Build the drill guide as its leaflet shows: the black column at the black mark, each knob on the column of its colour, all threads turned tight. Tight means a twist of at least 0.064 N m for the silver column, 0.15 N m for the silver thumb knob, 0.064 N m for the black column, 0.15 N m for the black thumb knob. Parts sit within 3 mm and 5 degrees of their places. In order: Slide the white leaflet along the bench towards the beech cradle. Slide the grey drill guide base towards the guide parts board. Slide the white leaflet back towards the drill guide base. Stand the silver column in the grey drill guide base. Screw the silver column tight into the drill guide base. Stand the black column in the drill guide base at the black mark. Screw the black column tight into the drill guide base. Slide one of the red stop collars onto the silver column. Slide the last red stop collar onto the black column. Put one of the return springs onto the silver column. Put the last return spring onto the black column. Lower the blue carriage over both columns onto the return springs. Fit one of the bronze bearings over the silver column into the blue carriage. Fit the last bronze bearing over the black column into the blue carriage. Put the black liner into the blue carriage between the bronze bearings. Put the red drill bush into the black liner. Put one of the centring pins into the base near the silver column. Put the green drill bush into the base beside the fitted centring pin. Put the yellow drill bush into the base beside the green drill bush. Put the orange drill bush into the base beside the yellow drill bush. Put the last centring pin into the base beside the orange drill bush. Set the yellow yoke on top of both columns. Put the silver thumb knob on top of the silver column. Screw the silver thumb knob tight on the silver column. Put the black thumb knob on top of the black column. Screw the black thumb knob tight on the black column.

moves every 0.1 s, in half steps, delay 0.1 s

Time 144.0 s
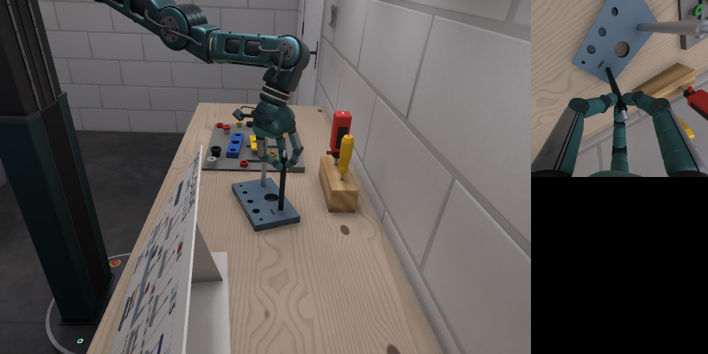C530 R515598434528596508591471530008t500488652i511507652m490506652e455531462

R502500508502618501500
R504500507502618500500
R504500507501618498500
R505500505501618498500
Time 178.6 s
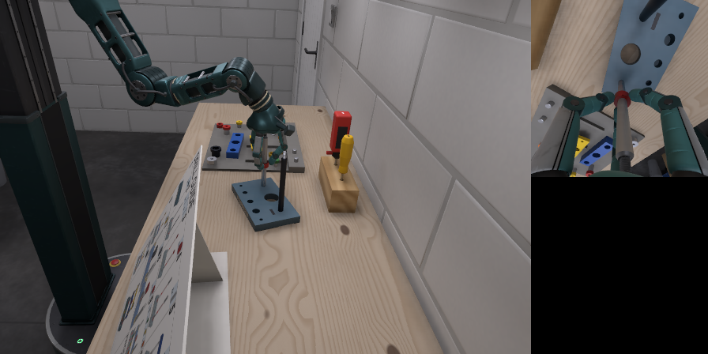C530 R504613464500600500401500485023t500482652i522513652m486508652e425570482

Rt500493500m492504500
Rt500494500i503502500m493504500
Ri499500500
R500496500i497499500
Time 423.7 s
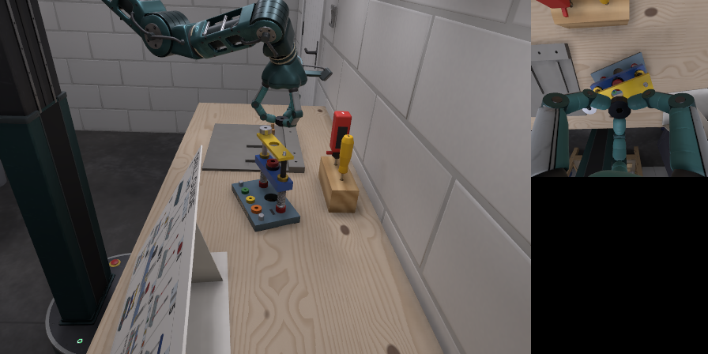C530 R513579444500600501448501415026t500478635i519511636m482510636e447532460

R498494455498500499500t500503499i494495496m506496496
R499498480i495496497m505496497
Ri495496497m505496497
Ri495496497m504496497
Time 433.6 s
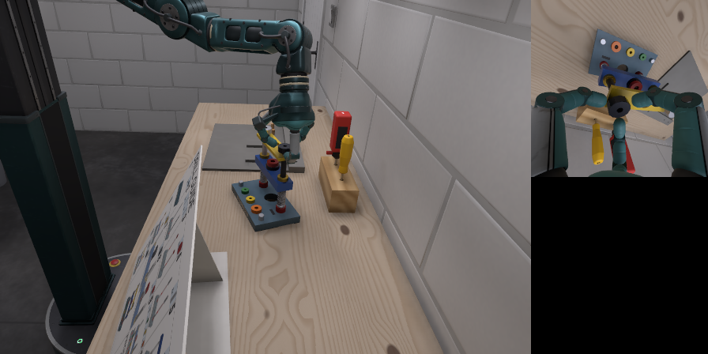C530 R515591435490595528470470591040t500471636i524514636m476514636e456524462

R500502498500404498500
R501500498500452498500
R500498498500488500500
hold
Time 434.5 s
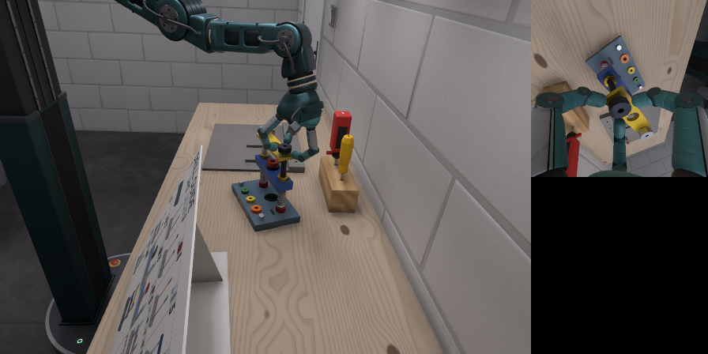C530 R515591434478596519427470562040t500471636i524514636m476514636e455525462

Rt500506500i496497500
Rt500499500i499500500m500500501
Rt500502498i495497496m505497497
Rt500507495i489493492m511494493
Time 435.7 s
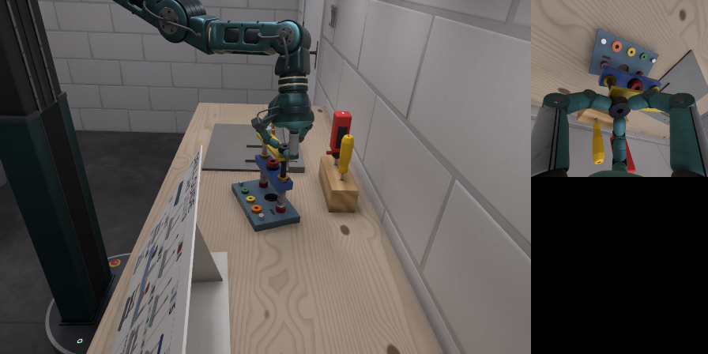C530 R515591435501596530501470596026t500479634i518511635m481511635e455526462

R500498502500618502500
R500498502500618500500
R500498502500618500500
R500498502500618502500
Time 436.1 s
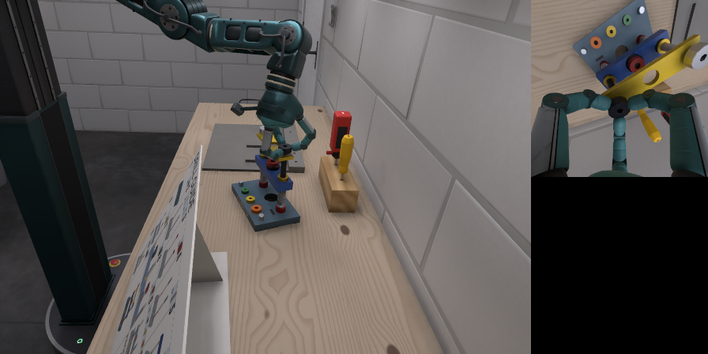C530 R516591434524595518575470559026t500478634i518511635m481511635e456524462

R500498502502618501500
R500498502502618500500
R500498502500618500500
R500498502500618500500
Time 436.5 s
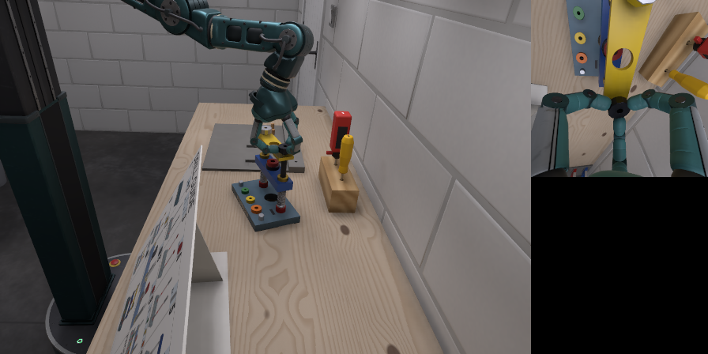C530 R516591434529596493593470479026t500478634i518511635m481511635e457522462

R500498502502618500500
R500498502502616500500
R500498502502618500500
R500498502500618498500
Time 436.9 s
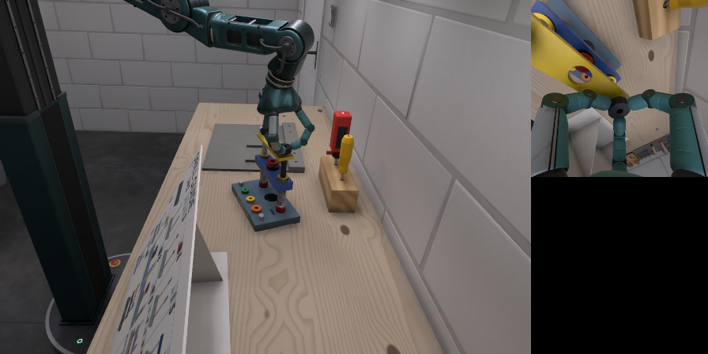C530 R516591433515596475553471420026t500478634i518511635m481511635e457521461

R500498502500618498500
R502500501500618500500
R502500501502618500500
R502498501500618498500t500504498i492495495m508496495
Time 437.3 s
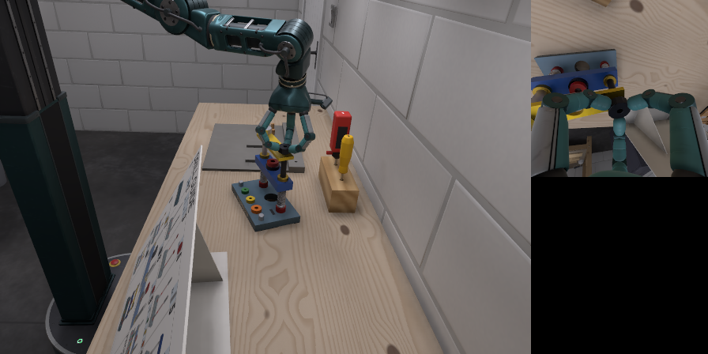C530 R515591433490595472471470409026t500478634i518511635m481511635e456522461

R502498500500616498500
R502500500500618498500
R500500500498618500500
R500498500498616500500
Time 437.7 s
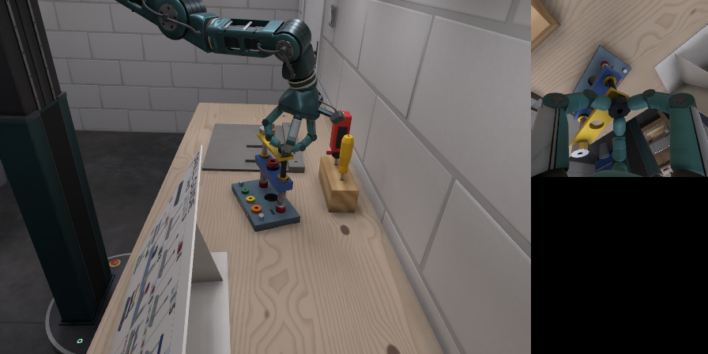C530 R514591434473596490411471465026t500478634i518511635m481511635e455524461

R502500500500596500500i492496496m507496496
R502500500500550498500t500504498
R500498502498514499500
hold
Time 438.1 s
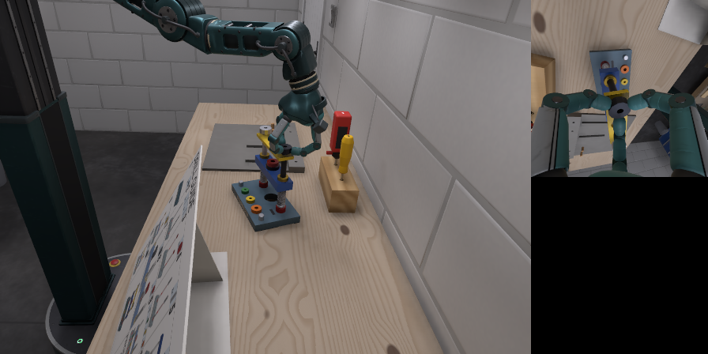C530 R514591434472596506406472517027t500478635i519511635m481511635e454527462

Rt500503498
Ri493496495m506496496
R500500500500498502500t500502499i496497497m504498498
R500500500500496502500t500501500i499500500m501500500
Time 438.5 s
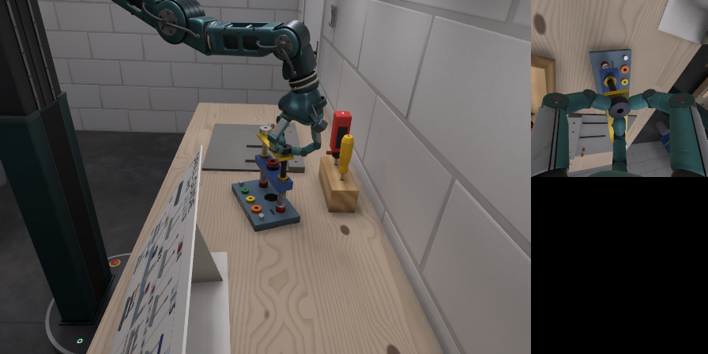C530 R514591434472596505406471517027t500478635i519511635m481511635e455526462

R500500500500492500500t500499500i501500500m499500500
R500500500500490500500t500498500i501501500m499501500
R500500500500468502500t500497500i501501500m498501500
R499500502500428502500t500497500i502501500m498501500
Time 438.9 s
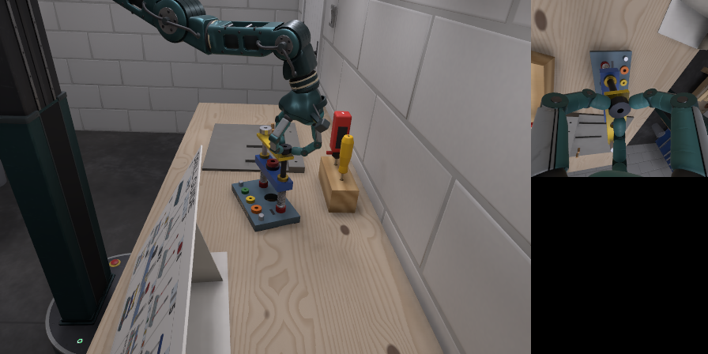C530 R514591434471596503405471510030t500477635i521512636m480512636e455526462

R499500502500396500500t500496500i503502500m497502500
R498502500500384500500
R500500500500384500500
R500498500500384500500t500499501i501501500m499501500
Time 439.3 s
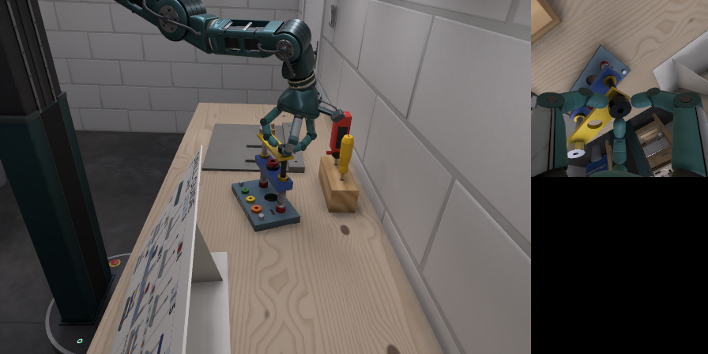C530 R514591434477595482425470441037t500473635i523513636m477513636e455525462

R500500500502384500500t500499501
R500500498502384500500t500499501
R500500498500384500500m499500501
R498500500500384502500
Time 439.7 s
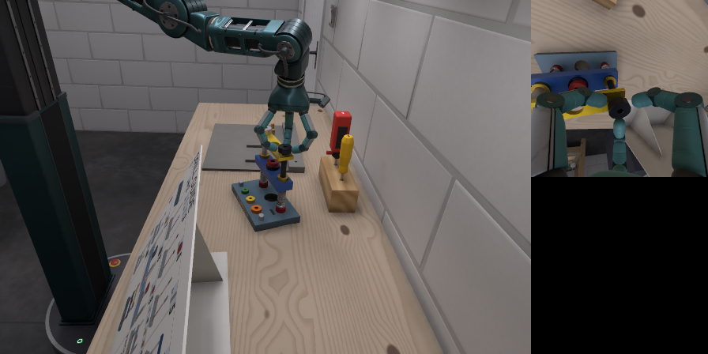C530 R515591433503596471507470405040t500471636i524514636m476514636e456523461

R500498502500384502500
R500498502500382500500
R499500502500382500500
R498500500500384500500
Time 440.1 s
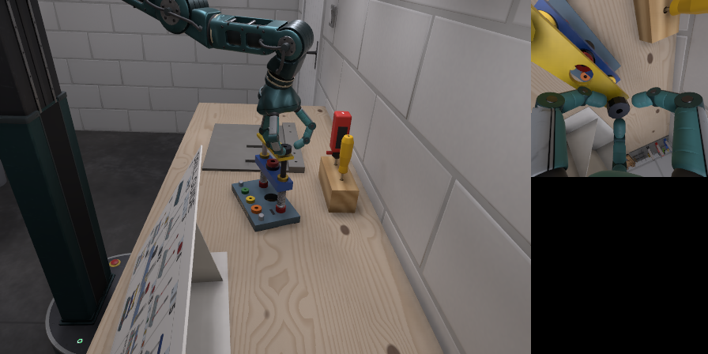C530 R516591434524596483578470445040t500471636i524514636m475514637e456522461

R500500502498384500500i501500500
R500500502498384500500
R500500502500384502500
R500500502500382502500
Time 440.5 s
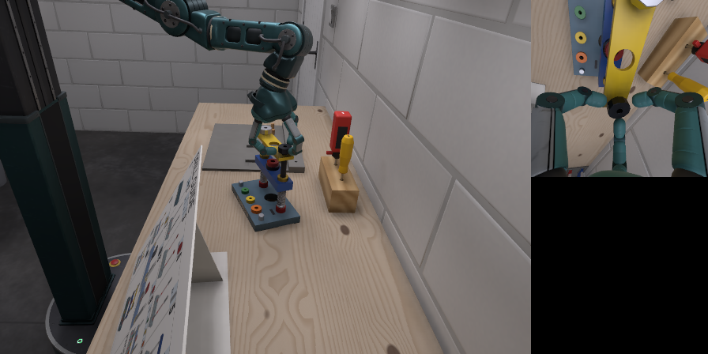C530 R516591434529596508592470524041t500471636i525514636m475514637e456522462

R500500502498384500500
R500500502498384499500
R500500500500382500500
R500500500500384500500
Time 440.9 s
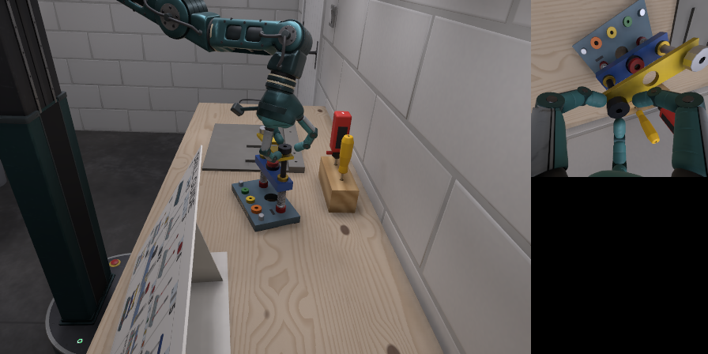C530 R516591435516596525550470582041t500471636i525514636m475514637e456524462

R500500500500384500500
R500500500500384500500
R500500500500384498500
R500500500500384498500
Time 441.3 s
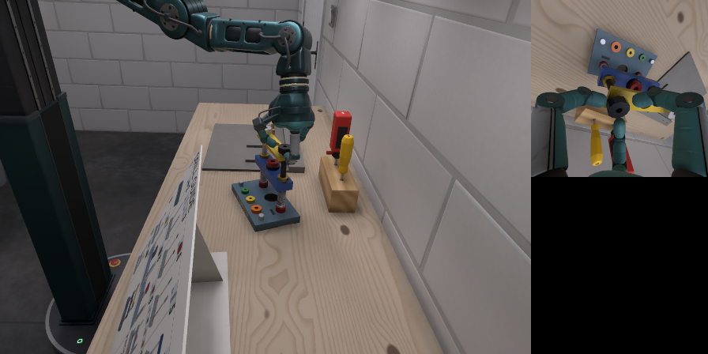C530 R515591435490595528469470590041t500471636i525514636m475514637e456524462

R500500500500406498500
R501498498500452498500
hold
hold
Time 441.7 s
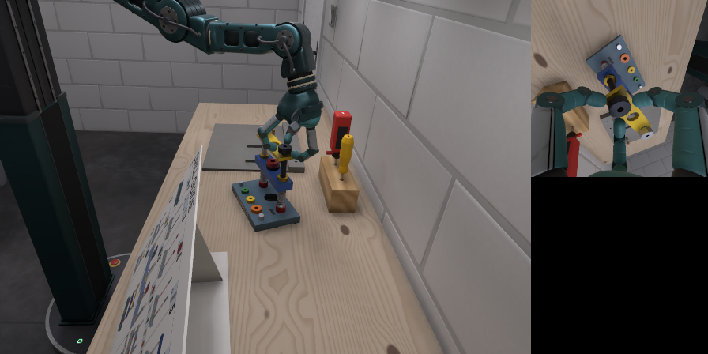C530 R515591435478596519427471561041t500471636i525514636m475514637e455526462

R500500500500500500500
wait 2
Rt500505500i496498500m505497500
hold
Ri496498500
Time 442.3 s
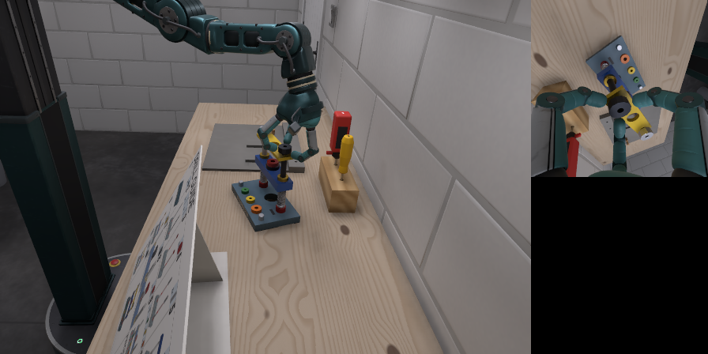C530 R515591435478596519426471561036t500474636i523513636m477513637e455526462

Rt500503500i496498500m503498499
Rm502499500
Rt500500499i497498498m503498498
Rt500504497i492495495m509495495
Rt500508495i487493491m513492491
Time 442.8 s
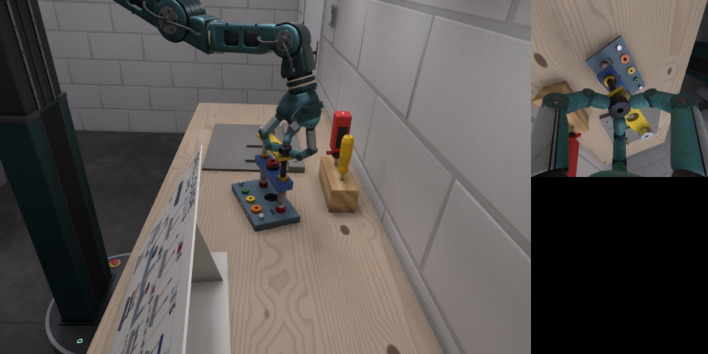C530 R515591435478596519427471561029t500477636i520512636m481511636e455526462

R500500500500522500500t500507496i489494493m511494493
R500500500500568500500t500505497i491495494m509495494
R500500500500604500500t500503498i492495495m507496495
R498498500500618500500i493496496
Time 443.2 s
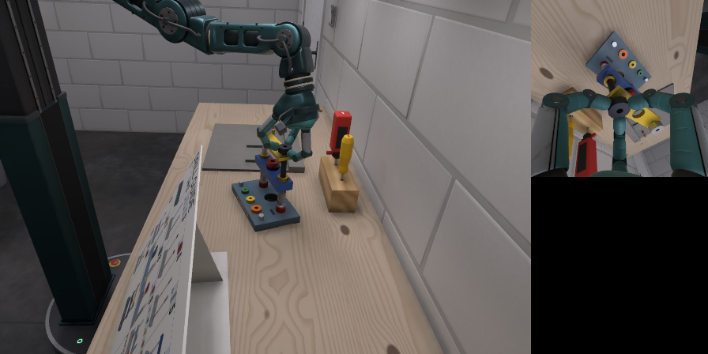C530 R515591435488596527460471587026t500478635i519511635m483510636e455526462

R498498500500620500500
R500500500500618502500t500504498i492495495m508495495
R498500500500618502500
R499498502500618500500i492495495
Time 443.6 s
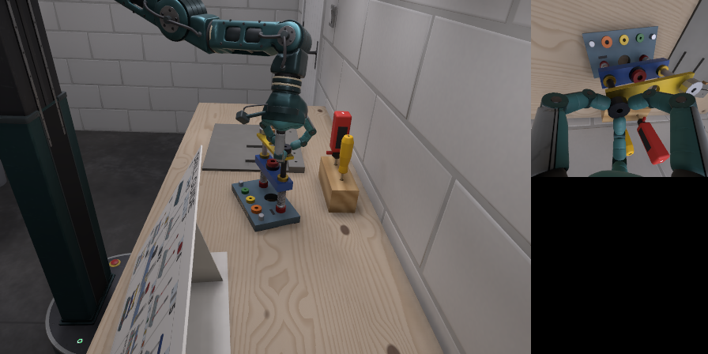C530 R516591435511595528533470590027t500477635i519511635m483510635e455525462

R499500502500618500500i493495495m507495495
R499500502500616502500
R499498502502618501500
R499498502502618500500
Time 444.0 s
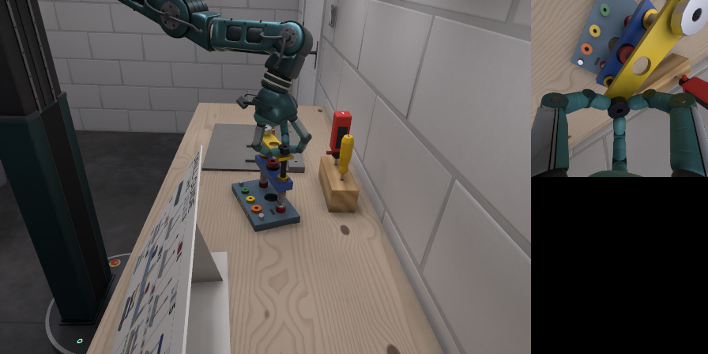C530 R516591434529596506593470521027t500477635i519511635m482510636e456523462

R499500502500618500500
R499500502500618500500
R499498502502618500500
R500498502502618500500i493495496m508495495
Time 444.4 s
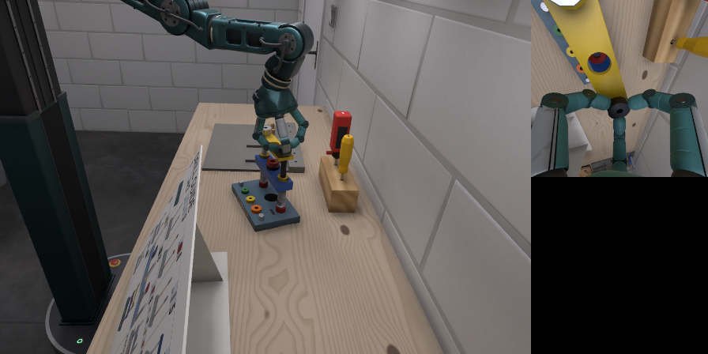C530 R516591433525595484581470450027t500478635i519511635m482510636e456522462

R500500502500618500500t500503499i493495496m508494495
R500498502500618498500i493495496m508495495
R500498502500618498500i493495496m508495495
R500500502500618498500i493495496m507495495
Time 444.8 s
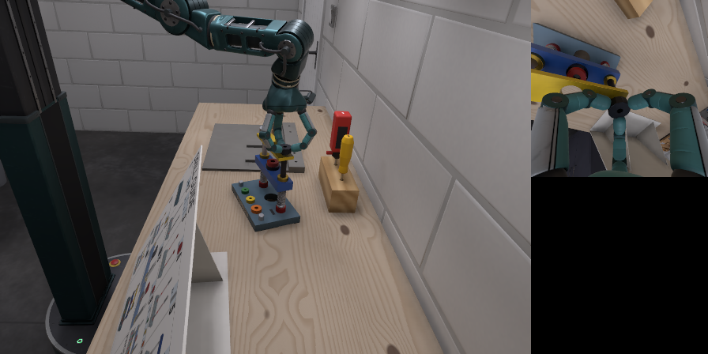C530 R515591433503596471513471405027t500478635i519511636m482510636e456522461

R502500501500618498500i494495496
R502500501500618498500i494495496m507495496
R502500501500618498500t500502499i494495496m506495496
R502500501498618499500i494495496m506495496
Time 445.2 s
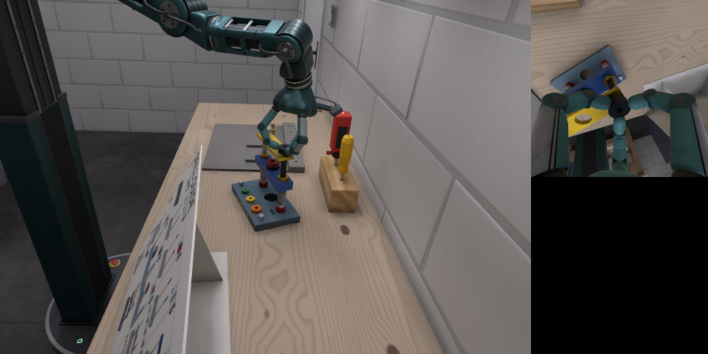C530 R514591433479596479436471429027t500478635i519511636m482510636e456523461

R502500500498620499500i494495496m506495496
R502500500498620499500i494495496m506495496
R502500500496596499500i494495496m506495496
R502500500496550499500t500503499i494495496m506495496
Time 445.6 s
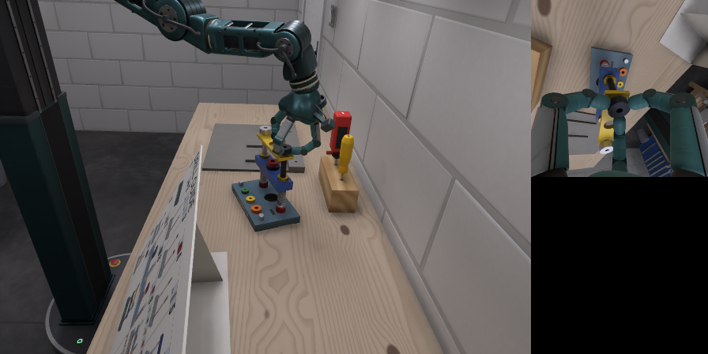C530 R514591434470595503405470504027t500477635i519511636m483510636e455525461

Ri494495496m506495496
Ri494495496m506495496
R502500500i494495495m506495495
Rt500502500i496497498m504497498
R502500500498494500500t500501500i499500500m501500500
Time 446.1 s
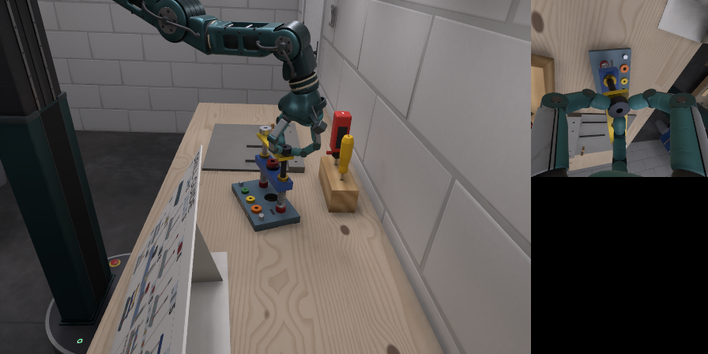C530 R514591434471596506406470517027t500477635i519511635m483510636e455526462

R502500500498490500500t500499500i501500500m499500500
R502500500498490499500t500498500i501501500m499501500
R500500500498468499500t500497500i501501500m498501500
R500500500500426500500t500497500i502501500m498501500
